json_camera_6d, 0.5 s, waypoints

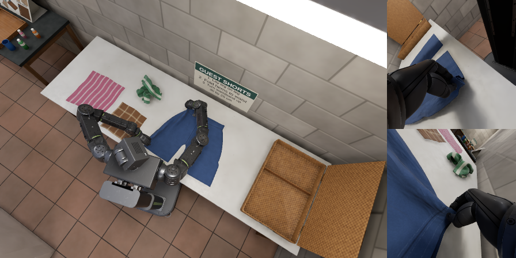R -37 -167 1705, -2 25 97, -84 -53 12, 1, tips 12 38 101, 16 51 105, 4 52 105, -11 48 103, -24 49 92. L -357 109 1575, -7 31 95, -84 -52 11, 0, tips 14 -39 101, 16 -52 106, 4 -49 104, -10 -45 102, -24 -47 92. Base. Camera 1583, 3 -34 -94
{"right": {"position": [-0.037, -0.167, 1.705], "rotation": [-0.538, 0.814, -0.219, -0.843, -0.525, 0.117], "gripper": 0.001, "thumb": [0.012, 0.038, 0.101], "index": [0.016, 0.051, 0.105], "middle": [0.004, 0.052, 0.105], "ring": [-0.011, 0.048, 0.103], "little": [-0.024, 0.049, 0.092]}, "left": {"position": [-0.357, 0.109, 1.575], "rotation": [-0.531, 0.793, -0.299, -0.845, -0.522, 0.115], "gripper": 0.000, "thumb": [0.014, -0.039, 0.101], "index": [0.016, -0.052, 0.106], "middle": [0.004, -0.049, 0.104], "ring": [-0.010, -0.045, 0.102], "little": [-0.024, -0.047, 0.092]}, "base": [0.000, 0.000, 0.000]}

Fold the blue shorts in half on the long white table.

{"right": {"position": [-0.018, -0.166, 1.666], "rotation": [-0.546, 0.816, -0.192, -0.834, -0.551, 0.029], "gripper": 0.000, "thumb": [0.017, 0.061, 0.088], "index": [0.017, 0.034, 0.098], "middle": [0.004, 0.042, 0.101], "ring": [-0.011, 0.046, 0.103], "little": [-0.023, 0.048, 0.092]}, "left": {"position": [-0.327, 0.104, 1.509], "rotation": [-0.532, 0.792, -0.300, -0.833, -0.553, 0.017], "gripper": 0.000, "thumb": [0.016, -0.061, 0.088], "index": [0.017, -0.030, 0.097], "middle": [0.004, -0.041, 0.100], "ring": [-0.010, -0.044, 0.102], "little": [-0.024, -0.046, 0.092]}, "base": [0.000, 0.000, 0.000]}
